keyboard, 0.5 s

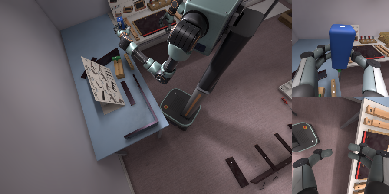R 92 823 1014, -36 93 4, -56 -25 79, 35, tips 0 -27 129, 12 26 131, -12 26 131. L -227 670 877, -23 23 95, 97 -1 24, 35, tips 0 26 145, 12 -26 146, -12 -26 146. Base. Camera 1043, -7 91 41, 100 7 0

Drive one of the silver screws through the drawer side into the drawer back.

R> x1 L> a12 f47 w1 x15
